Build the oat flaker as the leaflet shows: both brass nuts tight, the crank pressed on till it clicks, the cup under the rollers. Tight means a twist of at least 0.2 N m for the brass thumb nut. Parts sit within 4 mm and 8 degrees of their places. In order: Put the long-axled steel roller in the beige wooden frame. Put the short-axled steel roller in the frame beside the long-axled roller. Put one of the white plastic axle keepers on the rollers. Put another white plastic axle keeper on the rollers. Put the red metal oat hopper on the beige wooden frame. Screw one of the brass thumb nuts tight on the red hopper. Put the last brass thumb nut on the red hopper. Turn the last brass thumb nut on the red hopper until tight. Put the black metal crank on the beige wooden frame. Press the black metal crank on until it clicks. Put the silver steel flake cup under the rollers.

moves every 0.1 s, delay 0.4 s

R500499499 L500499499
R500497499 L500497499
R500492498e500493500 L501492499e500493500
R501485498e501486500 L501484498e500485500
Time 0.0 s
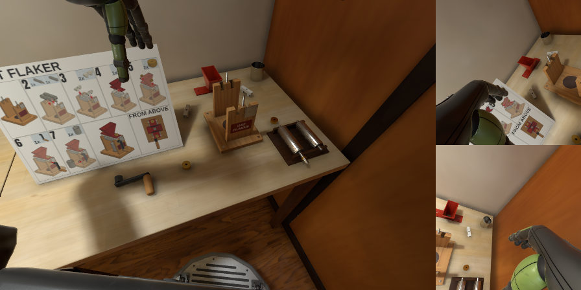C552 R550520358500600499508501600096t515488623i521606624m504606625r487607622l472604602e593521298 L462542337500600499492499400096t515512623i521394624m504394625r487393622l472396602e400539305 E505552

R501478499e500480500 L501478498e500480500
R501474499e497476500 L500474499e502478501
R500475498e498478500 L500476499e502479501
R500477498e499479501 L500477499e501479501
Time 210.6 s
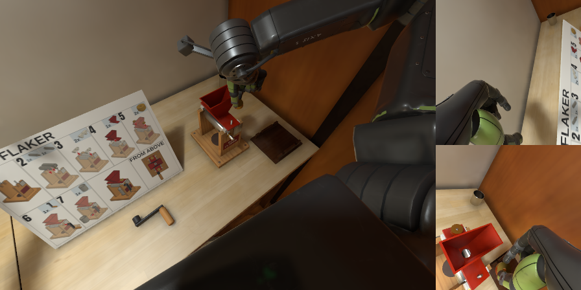C556 R513592349501600500539499592006t515530624i516558625m507545562r490542556l478541551e576523334 L372571320500600500477500403025t515481625i515426625m507457574r490459566l479461560e374539225 E471556

Rt503513496i502489496r500501499
hold
R501499500499502501500
R501500501498506503500
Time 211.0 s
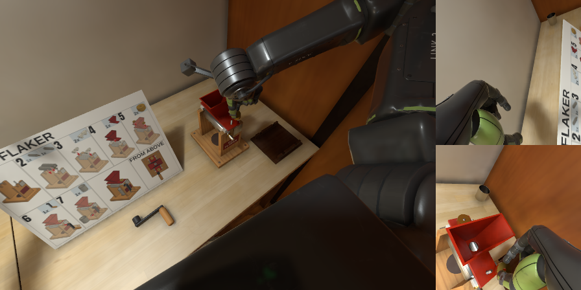C556 R513598349500600500539500592006t515530624i516558625m507545562r490542556l478541551e575525335 L372571320500600500477500403025t515481625i515426625m507457574r490459566l479461560e374539225 E471556

R500501501497510504500
R499501500497512505500
R499500500496513506500
R500500500496514506500e500500500
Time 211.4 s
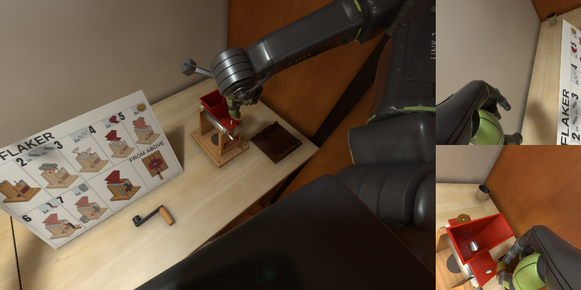C556 R513598349499600499541501591006t516530624i516558625m507545562r490543556l478541551e576525335 L372571320500600500477500403025t515481625i515426625m507457574r490459566l479461560e374539225 E471556

R500501500496514506500
R499501500496513506500
R500501500496512505500
R500500500497509504500
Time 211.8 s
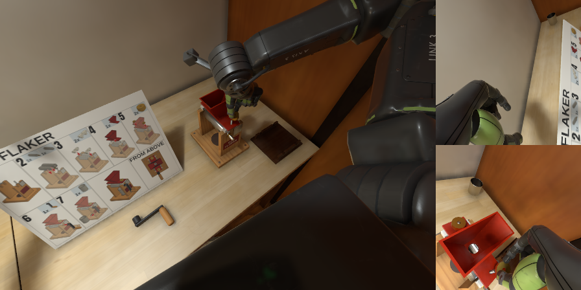C556 R513599349490599495557510582006t516530624i516558625m507545562r490543556l478541551e576526336 L372571320500600500477500403025t515481625i515426625m507457574r490459566l479461560e374539225 E471556

R500500500498506502500
hold
hold
hold
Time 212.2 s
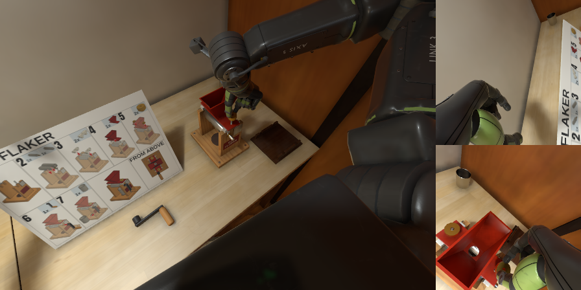C556 R512600350481598492570519569006t516530624i516558625m507545562r490543556l478541551e576528336 L372571320500600500477500403025t515481625i515426625m507457574r490459566l479461560e374539225 E471556

R502500499500500501500
R502502499
R502504499500500502500t501513496
R502505499
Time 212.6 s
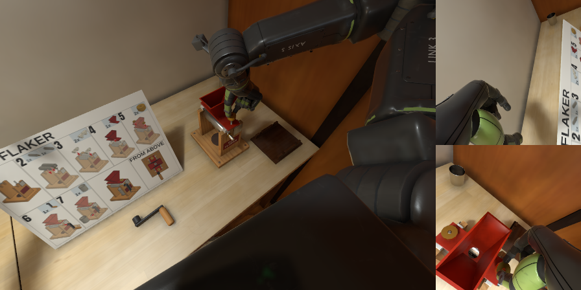C556 R511600350480598491572521566006t516530624i516558625m507545562r490543556l478541551e576528336 L372571320500600500477500403025t515481625i515426625m507457574r490459566l479461560e374539225 E471556

R501505499
R501504499
R501504499
R501505499
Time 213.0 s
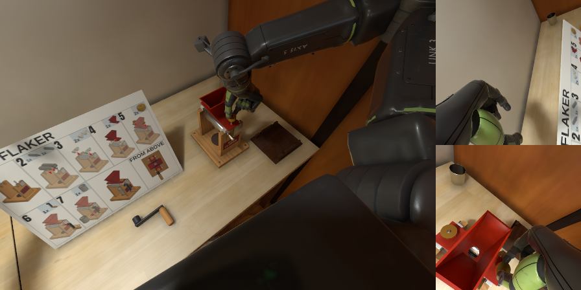C556 R512602350478597491572522566006t516530624i516558625m507545562r490543556l478541551e578529336 L372571320500600500477500403025t515481625i515426625m507457574r490459566l479461560e374539225 E471556

R500505499
R500504499
R501499499
hold
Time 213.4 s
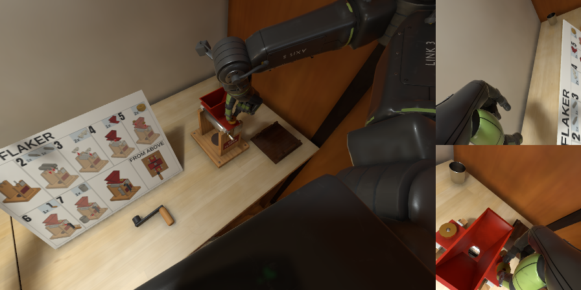C556 R512604350478597491572522566006t516530624i516558625m507545562r490543556l478541551e577530336 L372571320500600500477500403025t515481625i515426625m507457574r490459566l479461560e374539225 E471556

hold
hold
hold
hold
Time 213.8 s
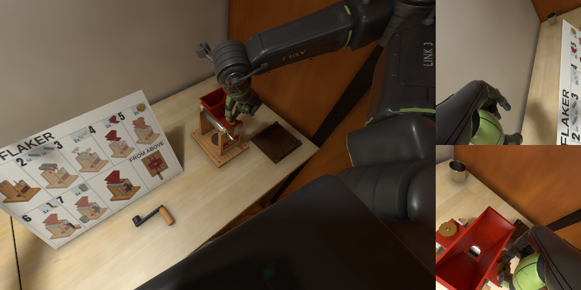C556 R512605350478597491572522566006t516530624i516558625m507545562r490543556l478541551e577530336 L372571320500600500477500403025t515481625i515426625m507457574r490459566l479461560e374539225 E471556

R500499498t500512497i501490497
R499499497t500505499i501495499
R497499496t500499500i500501500
R497499494t500496500i500502500
R497500495t500493500i500503499
R498500496t500490500i500507499m500500502r500499502l500499502
Rt500495500i500508499m500498507r500498506l500499503
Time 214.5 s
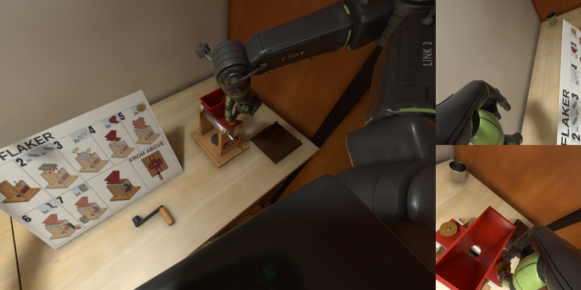C556 R511605349478597491572522566006t516532624i516561626m507545562r490543556l478541551e576530336 L372571320500600500477500403025t515481625i515426625m507457574r490459566l479461560e373539224 E471556

Ri499507499m500499506r500499504l501497504
Ri499504500m500500506r500497504l501499505
Rt499500500i499500500m500500506r500498504l500500503
Rt499502501i500497501r500499505l500500504
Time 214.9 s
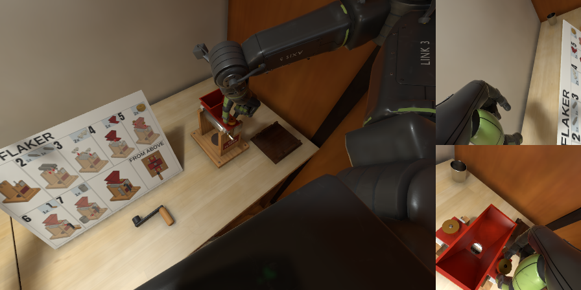C556 R511605348478597491572522566019t516523624i516569625m507545565r490542558l478541553e576530337 L372571320500600500477500403025t515481625i515426625m507457574r490459566l479461560e374539225 E471556

R501500499502501499500
R501500499505502497500t500500501i500501500
R500500498506503497500t501506499i501495499
R500500498506503497500t500501500i500498500r500500501
